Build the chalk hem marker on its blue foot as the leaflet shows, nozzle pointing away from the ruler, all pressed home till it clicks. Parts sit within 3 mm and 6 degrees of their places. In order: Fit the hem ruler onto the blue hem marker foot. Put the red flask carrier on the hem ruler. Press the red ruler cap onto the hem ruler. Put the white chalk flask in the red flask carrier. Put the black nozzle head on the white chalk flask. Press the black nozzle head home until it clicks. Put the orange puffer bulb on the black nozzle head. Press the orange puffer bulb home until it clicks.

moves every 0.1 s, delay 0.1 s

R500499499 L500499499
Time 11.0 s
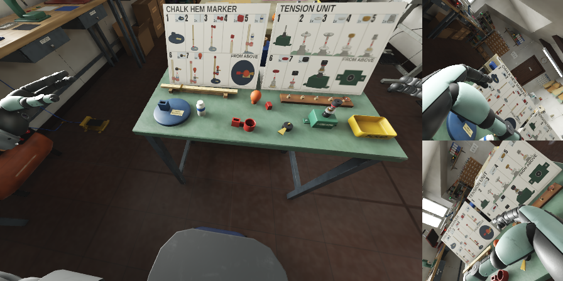C557 R587541302411490545540534585080t513490603i518589604m503590605e618592212 L423539310589487543541487410081t513510603i518411604m503411605e369567205

R500496498 L500496498
R500491498e504487494 L499491498e501500502
R500485498501500500500e505477489 L499486497501500500500e501498503
R499480497e504472488 L499480497e500491503
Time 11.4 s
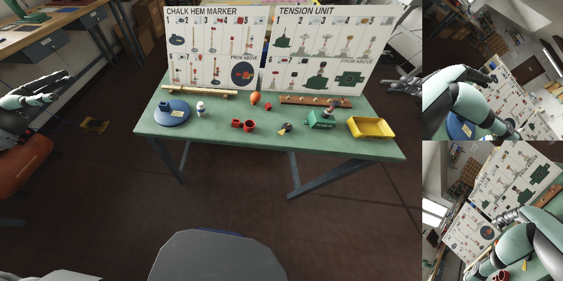C556 R587540303411490545540534585080t513490603i518589604m503590605e619592212 L423539311589487543541487410081t513510603i518411604m503411605e369569206

R499476497e504469490 L499476497e499486504
R500473498e505465492 L500473498500500500500e498483505
R500475499500500500500e504468493 L500475499e498482505
R501478500e502472494 L500478500e499483503
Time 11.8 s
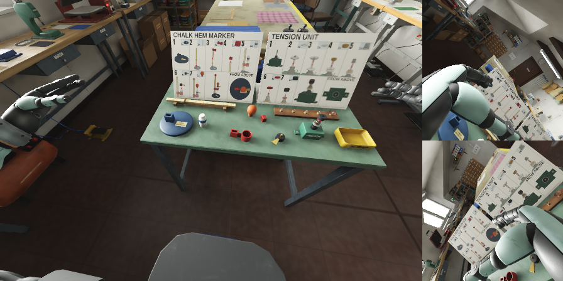C553 R588541309412490545540533585080t513490603i518589604m503590605e622590214 L424540317590487543541488410081t513510603i518411604m503411605e369576215

R500479499e501473494 L500479500e499483502
R500479499e501473494 L500479499e499482501
R500479499e501473495 L499479498e499481501
R500479499e502473495 L499479499e499481501
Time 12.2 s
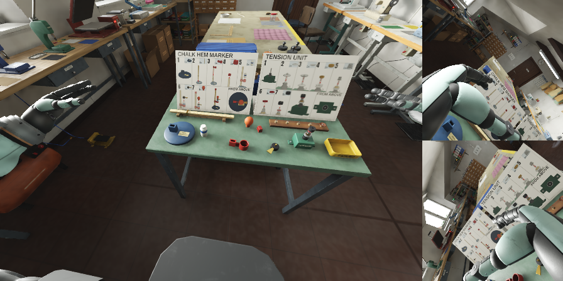C550 R589544315412490546540533585080t513490603i518589604m503590605e624589217 L425542323590487542541488410081t513510603i518411604m503411605e370580222

R500480499e501474495 L500480499e500482502
R500478499e502473496 L500478499e500481502
R500479499e501474496 L500479500e500481502
R500480500e501474496 L500479500e500481502
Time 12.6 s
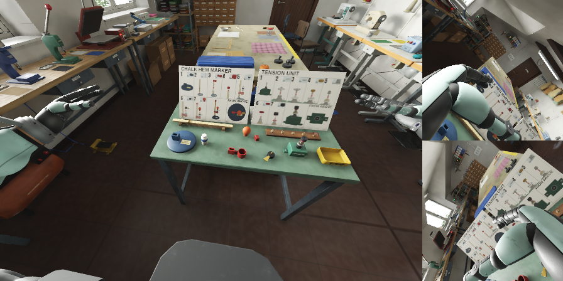C548 R590545320412490546540533585080t513490603i518589604m503590605e625588220 L425544328590487542541488410081t513510603i518411604m503411605e370582228

R500480500e501474496 L500479499e500481501
R500480499e502474496 L500480499e500481500
R500480499e502474496 L500480499e500481501
R500480500e502474497 L500480500e500482501
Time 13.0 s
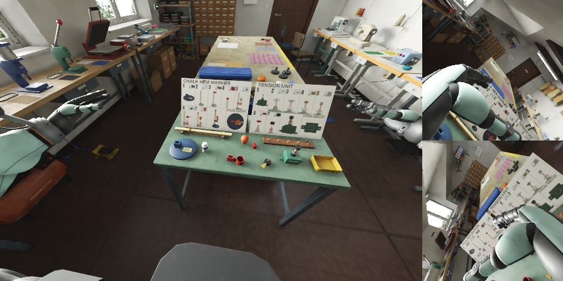C546 R591547325412490546540533585080t513490603i518589604m503590605e626587223 L426546333590487542541487410081t513510603i518411604m503411605e371584234

R500480500e502474496 L499480500e500482501
R500483499499500500500e502475496 L500483500499500500500e501483500
R500487499e500478495 L500487499e502485498
R500493500e501484495 L500493499e501491498
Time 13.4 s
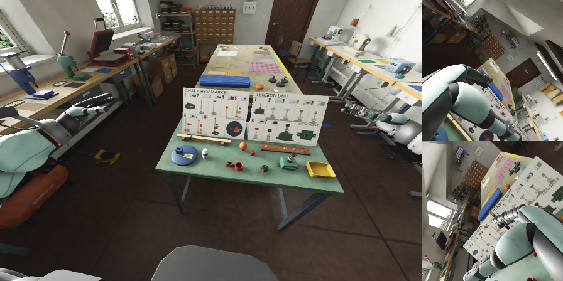C544 R591550329412490546540534585080t513490603i518589604m503590605e628585225 L427548337590487542541487410081t513510603i518411604m503411605e371586238

Le500496499
hold
hold
hold
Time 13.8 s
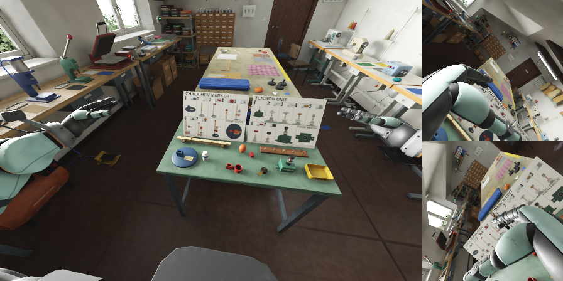C544 R592551330412490546540534585080t513490603i518589604m503590605e628583225 L427550338590487542541487410081t513510603i518411604m503411605e372586238

hold
B502502501
B509507503
B519515506
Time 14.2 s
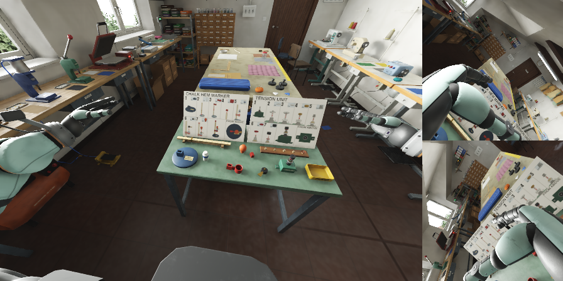C544 R591551330412490546540534585080t513490603i518589604m503590605e628583225 L427549338590487542541487410081t513510603i518411604m503411605e372586238

R497499505 B528524509
B536531512
B542536514
B545539515
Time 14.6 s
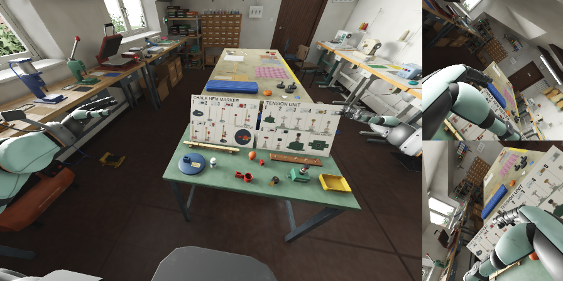C544 R591551330412490546540534585080t513490603i518589604m503590605e629583223 L426549339590487543541487410081t513510603i518411604m503411605e373586237

B545539516
B543537515
B539533513
B532527511
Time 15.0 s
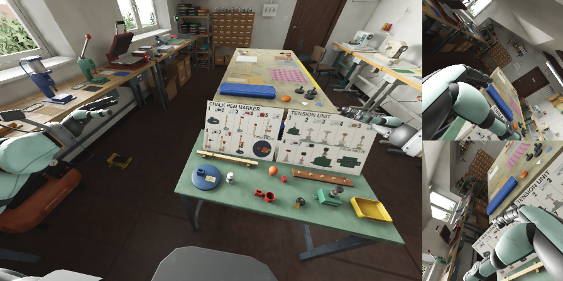C544 R592551329412490546540534585080t513490603i518589604m503590605e630583220 L427550338590487542541486410081t513510603i518411604m503411605e374586235

B524520508
B514512505
hold
hold
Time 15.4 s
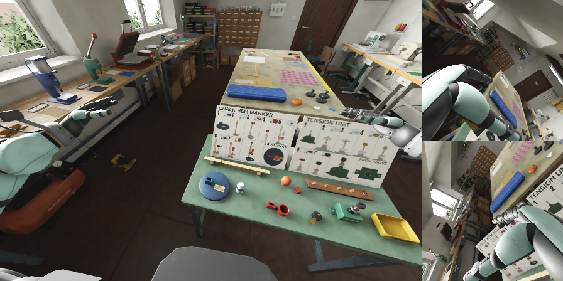C544 R592551328412490546540534585080t513490603i518589604m503590605e629583221 L427550337590487542541486410081t513510603i518411604m503411605e373586235

hold
hold
hold
hold
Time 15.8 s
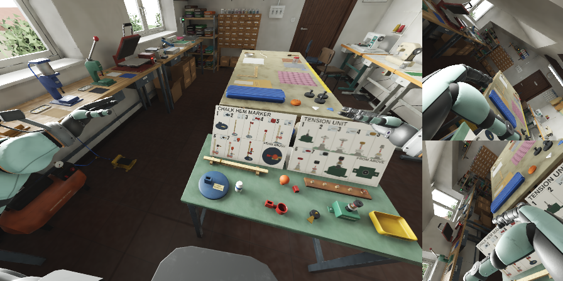C544 R591551330412490546540534585080t513490603i518589604m503590605e627583226 L427549338590487542541487410081t513510603i518411604m503411605e371586239

hold
hold
hold
hold
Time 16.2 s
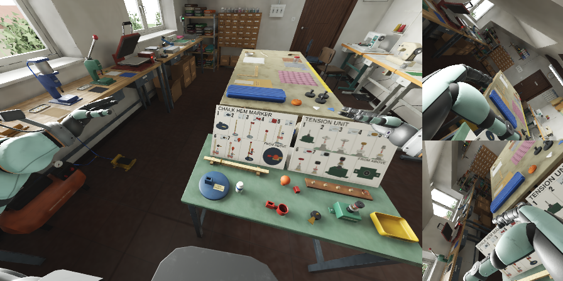C544 R592551329412490546540534585080t513490603i518589604m503590605e628583224 L427549338590487542541487410081t513510603i518411604m503411605e372586238

hold
R498499500500499504500
R496498500499498510500e498505501
R494498500497497518500e497507501
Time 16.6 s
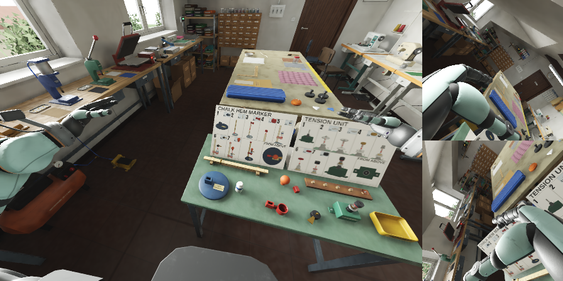C544 R591551330412486545538536585080t513490603i518589604m503590605e627584225 L427549338590487542541487410081t513510603i518411604m503411605e372586238

R494497500496496527500e493513503
R494497501495495535500e491517501
R496498502493494542500e488520502 L500499499
R499500504490493550500e485524503
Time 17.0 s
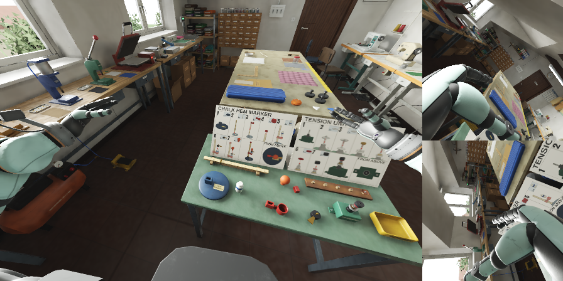C544 R589549330423451542511554584080t513490603i518589604m503590605e625589225 L427549338590487542541487410081t513510603i518411604m503411605e372586238

R503503507487492557500e482527504
R507510511485491563500e479528505
R509520515482489568500e476529505
R508533518479487572500e472529505
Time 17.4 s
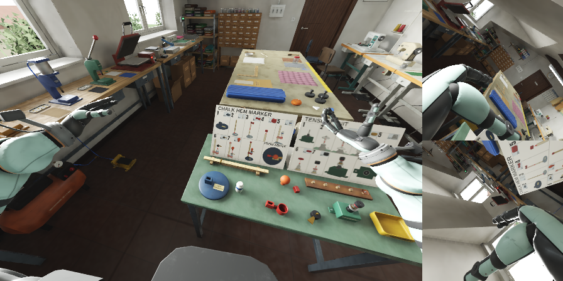C544 R593552335483416551448551568080t513490603i518589604m503590605e617600227 L427549338590487542541487410081t513510603i518411604m503411605e372586238

R503549523475486578500
R491567532470487583500
R473577539468488582500
R456576538468491577500e458521527
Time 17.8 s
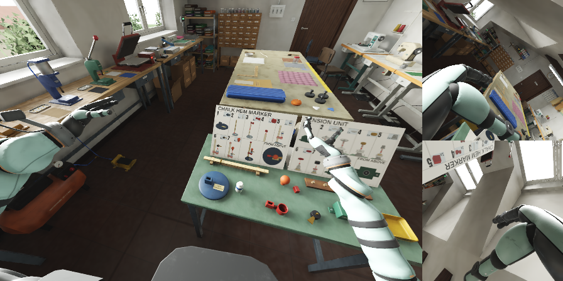C544 R593579349549470582413479545080t513490603i518589604m503590605e602614231 L427550338590487542541487410081t513510603i518411604m503411605e372586238

R448566534468494571500e465512531
R448553529469499563500e473503535
R448542523469502556500e478497537
R447534515469504549500e480494536
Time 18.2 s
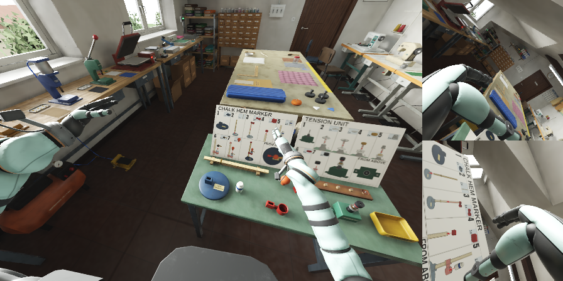C544 R570610363529557577461433564080t513490603i518589604m503590605e585620244 L427550338590487543541487410081t513510603i518411604m503411605e372586238

R446527507469506543500e481492533
R447521500471508536500e481491530
R451515496473509529500e482491527
R456510493476509524500e483491524
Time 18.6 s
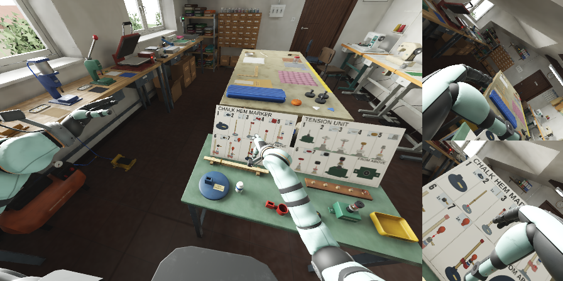C544 R545624365488590542505459591080t513490603i518589604m503590605e576618258 L427550338590487542541487410081t513510603i518411604m503411605e372586237

R463507492479508518500e484491520
R470504492483507513500e486491516
R477501492486506509500e489493513
R483500493490505506500e492495510
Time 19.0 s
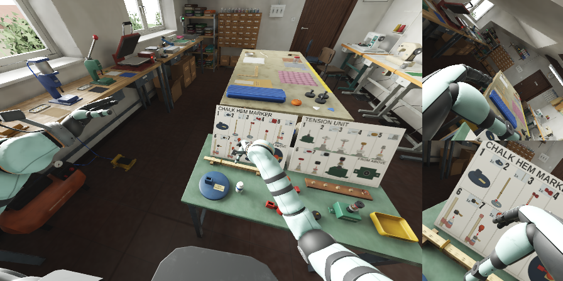C544 R528627361468593517524491597080t513490603i518589604m503590605e569614267 L427550338590487542541487410081t513510603i518411604m503411605e372586237

R489499495494503504500e495497506
hold
R500498499499500500500
hold
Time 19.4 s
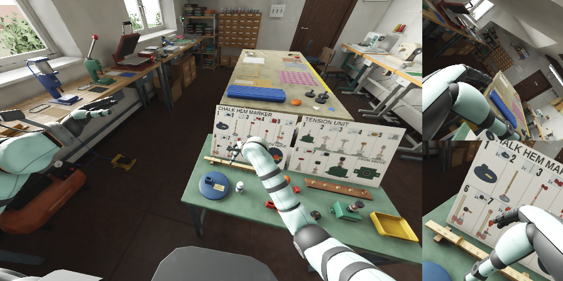C544 R524627359464593510528500596080t513490603i518589604m503590605e566612270 L427550338590487542541487410081t513510603i518411604m503411605e372586237

hold
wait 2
R502498498
R502497498
hold
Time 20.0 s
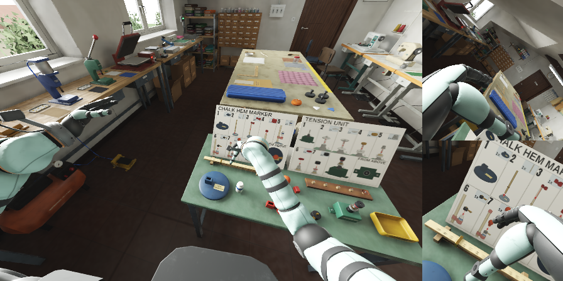C544 R524627359464593510527500596080t513490603i518589604m503590605e566612270 L427550338590487542541487410081t513510603i518411604m503411605e372586237

hold
hold
R502503502t500505501i500495501m500494500
R503509505t500511501i500489501m500489500e509496504
R504514509i500488501m500488500e514492507
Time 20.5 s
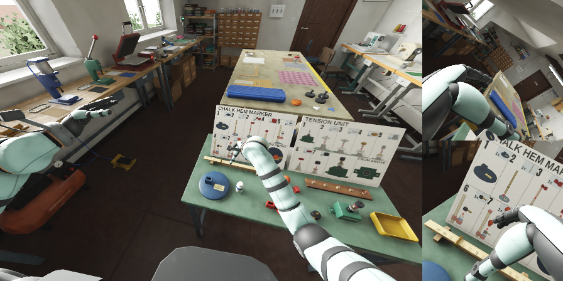C544 R524628360464593510527500596080t513490604i518588605m503589605e566612270 L427550338590487542541487410081t513510603i518411604m503411605e372586238

R505518511t500513500i500488500m500488500e515490509
R505521513t500512500i500489500m500488500e512489510
R505523513t500512500i500489500m500488500e505492508
R504523511t500512500i500489500m500488500e499495506
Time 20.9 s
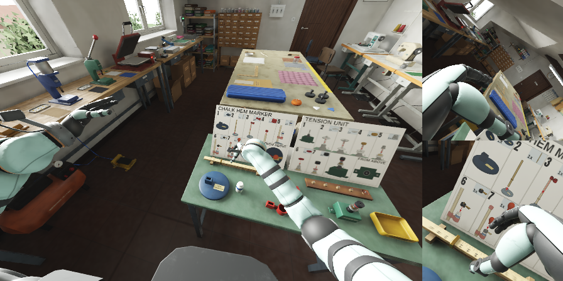C544 R525636365464593510527500596056t513505604i518573605m503574605e572608274 L427550338590487542541487410081t513510603i518411604m503411605e372586237

R501524508t500512499i500494499m500497499e499495506
R498523505t499500500i500498500m500499500e499494507
R496521503t500502500i500498500m500498500e496496505
R496517501t501512497i500489498m500493499
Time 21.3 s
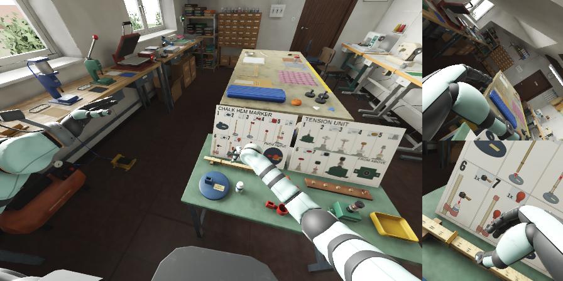C544 R526647369464593510527500596035t513517604i518563605m503565605e572605277 L427550338590487542541487410081t513510603i518411604m503411605e372586237

R497514500t500501500i500498500m500498500
R498512499t501507499i500496499m500498499
R499510499t500494501i500505501m500501501
R499508499t500496501
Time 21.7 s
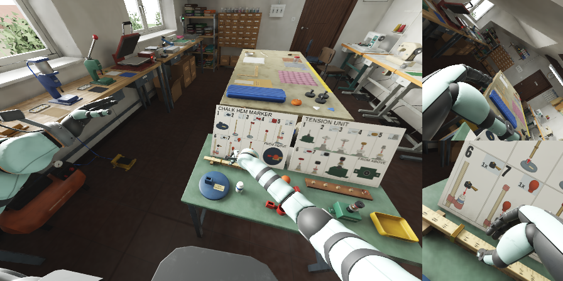C544 R524655370464593510527500596027t513521604i518559605m503562605e569605278 L427549338590487542541487410081t513510603i518411604m503411605e372586237

R499505499
R500502499
hold
hold
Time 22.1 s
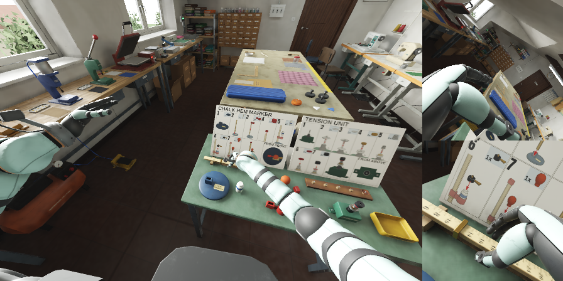C544 R523658370464593510527500596032t513517605i518562605m503562605e568605278 L427549338590487542541487410081t513510603i518411604m503411605e372586237

hold
Rt501511500i500492500m500491500
hold
hold
hold
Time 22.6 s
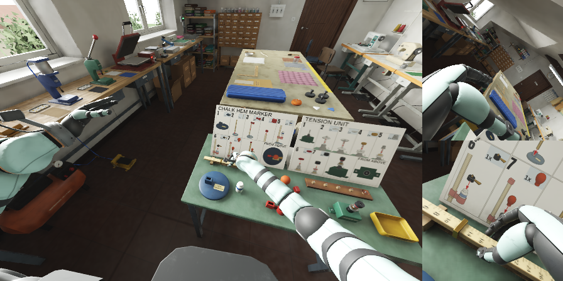C544 R523658370464593510527500596018t514525605i518556605m503555606e568606278 L427549338590487542541487410081t513510603i518411604m503411605e372586237

Rt500504499i500497500m500497499
Rt500507498i500495499m500495498
Rt500509498i500494499m500494497
Rt500510497i500493499m500493497
Rt501512497m500493497
Rt501514496i499493498
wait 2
Le496491498
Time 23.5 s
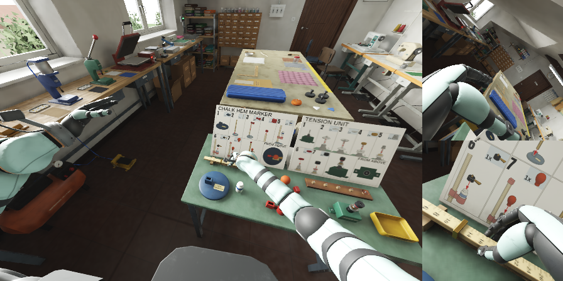C544 R523658370464593510527500596015t513525605i517553606m503553605e568606278 L427549338590487542541487410081t513510603i518411604m503411605e372586237

Le489475494
Le487466493
Le489467494
R501493499 L502499499501501501500e492471497
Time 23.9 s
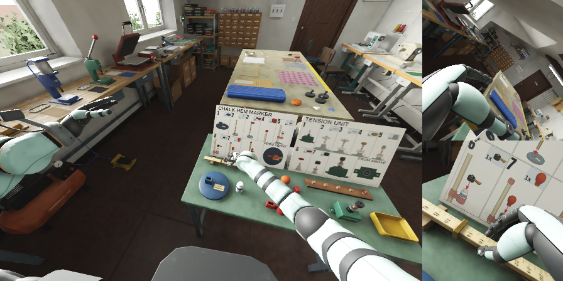C544 R524658370464593510527500596015t513525605i517553606m503553605e568606278 L427549338590487542541487410081t513510603i518411604m503411605e369577235

R501482499 L503501499503502504500e494475499
R500471499501499499500 L505503499506504508500
R497461496503497496500 L506505499508506511500
R494459493504494493500 L506507500509507513500
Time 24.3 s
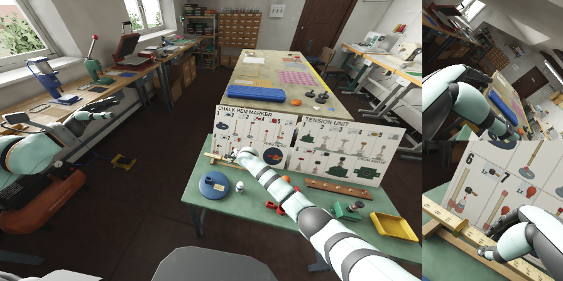C544 R523649370465593511526498597015t513526605i517553606m503553605e570605278 L428551338592492537537496407081t513510603i518411604m503411605e366564234

R492466492505492490500 L507507499510508514500
R491472491506490488500e505495504 L508507499510508514500
R490475490507490487500e505495504 L508507500510508513500
R490476490507490487500 L507507500510508513500
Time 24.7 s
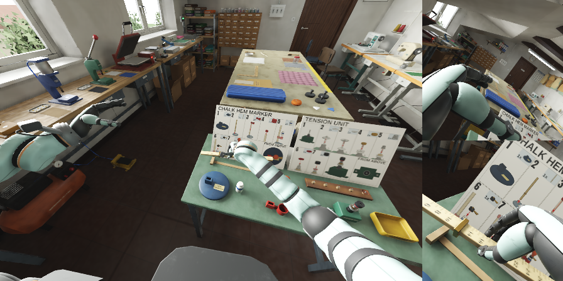C544 R520635366479597516512487598015t513526605i517553606m503553605e572604278 L431556338596508526525517405081t513510603i518411604m503411605e365549238

R490476490507489487500 L507507499510508514500
R490476489507489487500 L507507499510508514500
R491477489506490487500 L508507499509508514500
R491477489506490487500 L508506499509507514500
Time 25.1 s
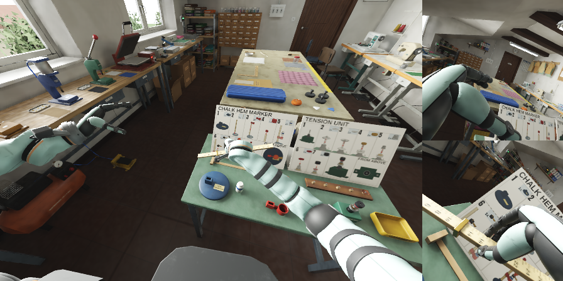C544 R516625362496597525493475597015t514525605i517553606m503553605e574603279 L434560338596525516507535406081t513510603i518411604m503411605e366542244

R491477490507490487500 L508506499510507514500
R491478490507490487500 L508507499510508513500
R491479489506490487500e502490508 L508507499510508513500
R491481489506490487500 L508507499510508514500
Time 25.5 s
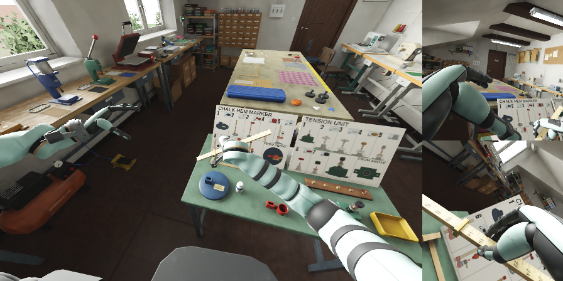C544 R512616359511593535472469591015t514525605i517553606m503553605e574600281 L437565338590542510488548413081t513510603i518411604m503411605e367536250

R491483489507489487500 L508507498510508514500
R491485489507489487500 L508507498510507514500
R492489489506490487500 L509506498509507514500
R492491489507490487500 L509506498509508514500
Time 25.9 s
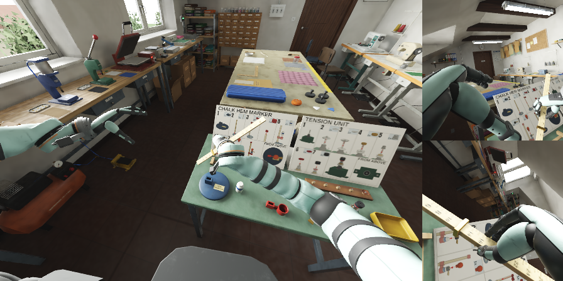C544 R508609354523585547452468581015t514525605i517553606m503553605e576596284 L440569338580559508467556424081t513510603i518411604m503411605e371529256

R491494489507490487500 L509507499510508514500e510485513
R491496490506490487500 L510507500510508513500
R492497490506490487500 L513508500509508513500
R492498489507490487500 L517508502509507513500
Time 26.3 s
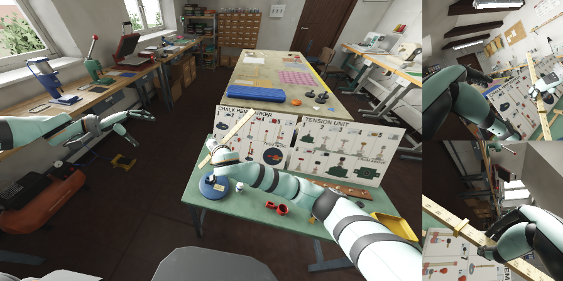C544 R504607351531574560434471569015t514525605i517553606m503553605e576594286 L444574338568573509447557438081t513510603i518411604m503411605e375523262

R492498489507490487500 L520509504509506512500
R492498489507489487500e502489507 L523509504509506512500
R492498489506489487500e502488507 L525509505509507512500
R493498490506490487500e501490506 L525509506508506511500
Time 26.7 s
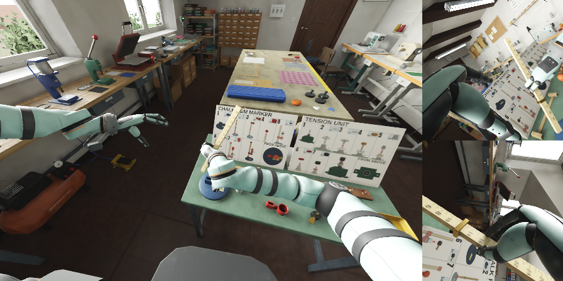C544 R500606347534560573419480554015t514525605i517553606m503553605e577590288 L452579341554583513430553452081t513510603i518411604m503411605e382517270

R493499490507490487500e500490506 L523508505507505510500
R492499489506490488500 L518506503506504508500
R492497489506490488500 L513504502504503506500
R494501491505492489500 L509502501503502503500
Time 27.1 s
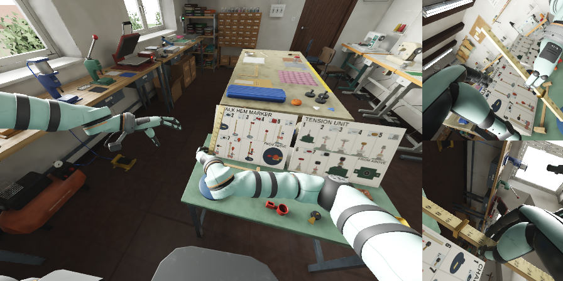C544 R496606343532545583409492540015t514525605i517553606m503553605e577586291 L460583343543589517420546462081t513510603i518411604m503411605e389514278

R496507493504494492500
R497511495503496495500
R499512497501498498500
R501510498
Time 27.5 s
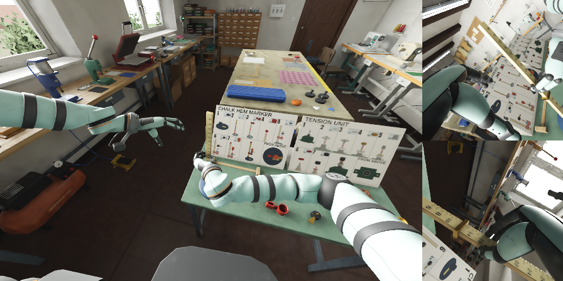C544 R494610341530537588405501532015t514525605i517553606m503553605e576585291 L462584344542589519419546464081t513510603i518411604m503411605e391514280

hold
R501500499
hold
hold
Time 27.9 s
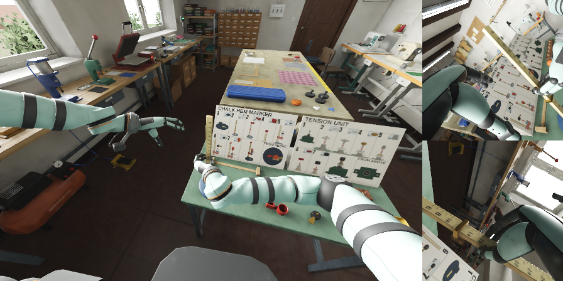C544 R494612341530537588405500532015t514525605i517553606m503553605e576586291 L462584344542589519419546464081t513510603i518411604m503411605e391514280

hold
L501498498
L501497497500500501500
hold
hold
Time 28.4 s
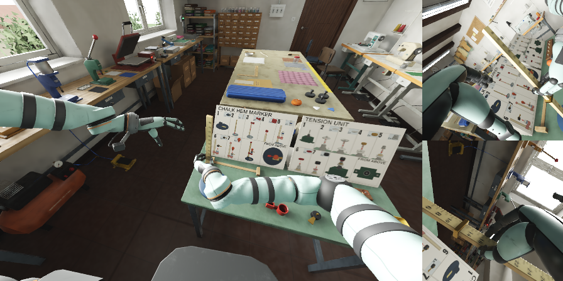C544 R494612341530537588405500532015t514525605i517553606m503553605e576586291 L462584344542589519419546464081t513510603i518411604m503411605e391514279

L501498499
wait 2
R501499497499500499500
R500501496497499497500
R500504496497499497500
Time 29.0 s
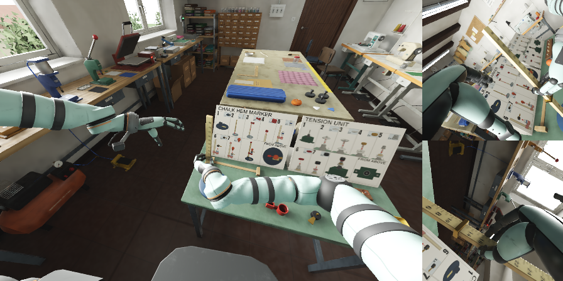C544 R494612340530538588405501532015t514525605i517553606m503553605e576586291 L462584344541589518419545464081t513510603i518411604m503411605e391514279

R501506497498500498500e499498502
R501507499
R501507499499500500500
hold
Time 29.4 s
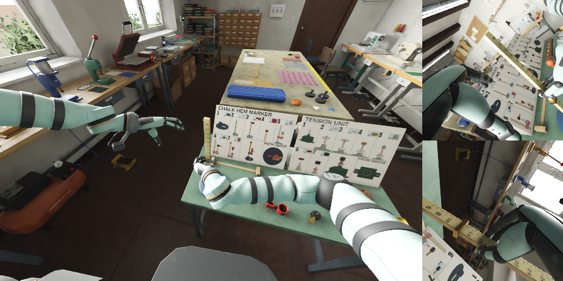C544 R494615340531540587405506531015t514525605i517553606m503553605e576585291 L462583344541589518419545464081t513510603i518411604m503411605e391513279

R501500499
hold
hold
R501503498t499502499i501498499m501500500
